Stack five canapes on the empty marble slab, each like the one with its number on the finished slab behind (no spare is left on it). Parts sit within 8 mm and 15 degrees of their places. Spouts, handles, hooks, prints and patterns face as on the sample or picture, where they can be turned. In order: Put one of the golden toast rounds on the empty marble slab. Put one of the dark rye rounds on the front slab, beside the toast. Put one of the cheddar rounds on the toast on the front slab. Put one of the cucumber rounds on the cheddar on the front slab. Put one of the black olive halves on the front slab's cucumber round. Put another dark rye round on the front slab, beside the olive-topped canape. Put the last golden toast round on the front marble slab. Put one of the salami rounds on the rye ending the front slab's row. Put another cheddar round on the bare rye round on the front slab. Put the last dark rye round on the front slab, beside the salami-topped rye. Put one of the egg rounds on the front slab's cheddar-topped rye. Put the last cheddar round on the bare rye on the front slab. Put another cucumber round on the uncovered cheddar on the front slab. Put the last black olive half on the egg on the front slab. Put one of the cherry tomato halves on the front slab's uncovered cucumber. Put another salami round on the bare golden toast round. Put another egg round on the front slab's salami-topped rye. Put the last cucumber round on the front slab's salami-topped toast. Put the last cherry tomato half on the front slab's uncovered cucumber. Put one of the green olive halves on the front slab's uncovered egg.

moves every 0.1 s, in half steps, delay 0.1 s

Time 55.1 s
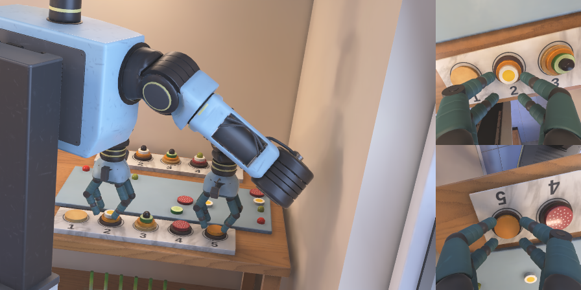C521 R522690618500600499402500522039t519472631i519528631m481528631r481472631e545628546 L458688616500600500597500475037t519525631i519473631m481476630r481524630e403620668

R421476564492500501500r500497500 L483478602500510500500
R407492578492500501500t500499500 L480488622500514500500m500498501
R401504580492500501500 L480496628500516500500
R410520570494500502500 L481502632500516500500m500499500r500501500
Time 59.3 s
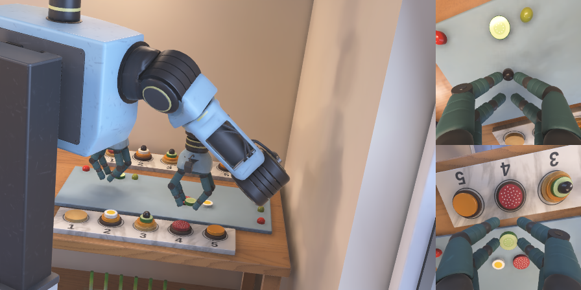C521 R507685628498600493402500519023t519480631i519520630m481521631r481479631e539635562 L452688663501600500594499466014t519515631i519485630m481489630r481512630e381607675

R565510432 L520474376498464501500
R562522436498496501500 L521482374500462500500
R548532449498496501500 L520492372500462500500
R532538465 L520502372500462500500
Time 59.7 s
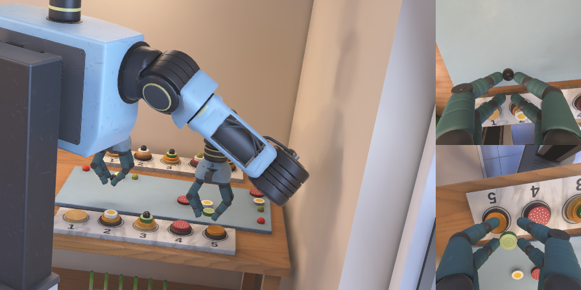C521 R520686615499600493401500516023t519480631i519520630m481521631r481479631e546626546 L456682640500600501600500490014t519515631i519485630m481489630r481512630e392612674

R516532479 L520514376498464501500
R506522492 L517524388498466501500
L513530412497468499500
R497504499 L506534440499472498500
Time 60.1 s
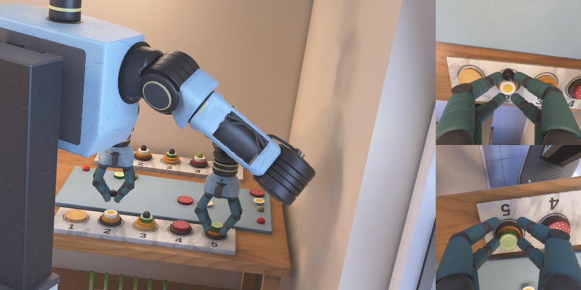C521 R523692612498600492401500515023t519480631i519520630m481521631r481479631e546625544 L460685619499600501599501511014t519515631i519485630m481489630r481512630e404620667

L503528467499482498500
L499520485
L499510496
hold
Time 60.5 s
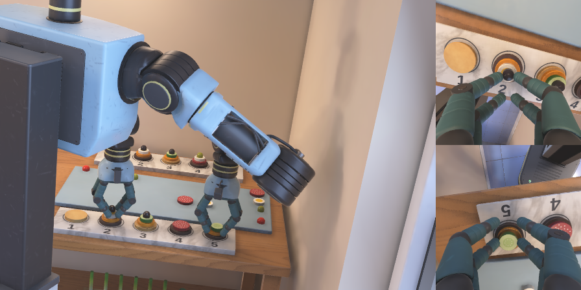C521 R523692612499600492401500515023t519480631i519520630m481521631r481479631e546625544 L461689614500600501598500521014t519515631i519485630m481489630r481512630e405623665

hold
L497500499
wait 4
L496500501
hold
hold
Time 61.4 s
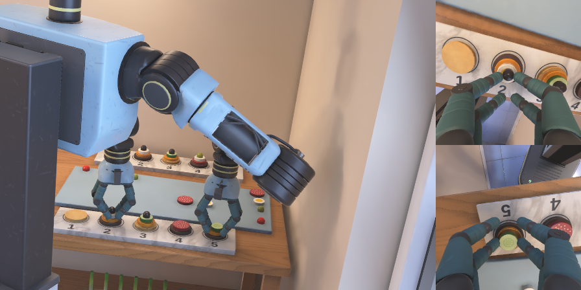C521 R523692612499600492401500515023t519480631i519520630m481521631r481479631e546625544 L461690614500600500598500521014t519515631i519485630m481489630r481512630e405624665

hold
R498498501 L497498499i500502500
R498496501t500498500i500502500m500499500r500501500 L497496499t500499500i500501500
R497490499t500495500i500505501m500503500r500497500 L497490499t500501500i500499500m500499500r500501500
R498480501t500493500i500507501m500506500r500494500 L499480503t500504500i500497500m500496500r500504500
R508470512504500499500i500506501m500506500r500494500 L508470512t500506500i500495500m500494500r500506500
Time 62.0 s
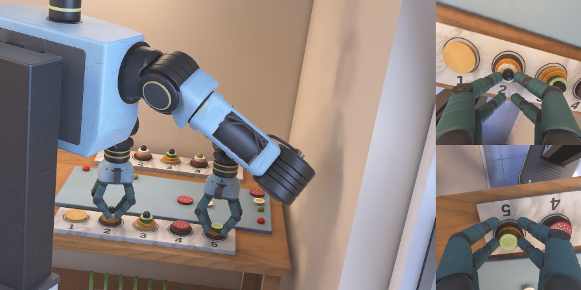C521 R523691612499600492401500515027t519478631i519522630m481522631r481478631e546625544 L461689614500600500598500521015t519515631i519484631m481488630r481512630e405623665

R523464530506496498500m500504500r500496500 L525462527500496500500t500513500i500487500m500484501r500515501
R545468554508486499500 L545466550500484500500r500514501
R563478577508476499500 L565474568500470500500t500508500m500489501r500511501
R576492590508468499500 L575484580500462500500i500496500
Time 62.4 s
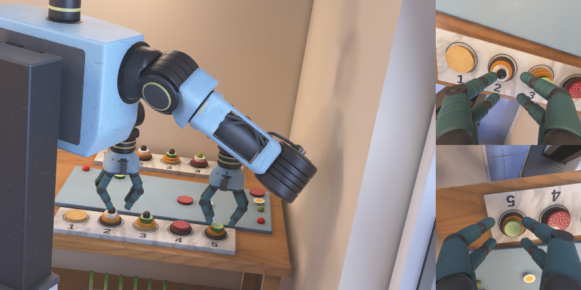C521 R527686616499600495401500513038t519473631i519527631m481527631r481473631e547624546 L465684618500600500597500524037t519527631i519474631m481476631r481524631e406621666

R580502595508464499500 L579492585500458500500m500497500r500503500
R580510595508462499500 L579500586501456497500
R577518592506462498500 L579506585501456497500
R569530582504460499500 L579510585501456497500
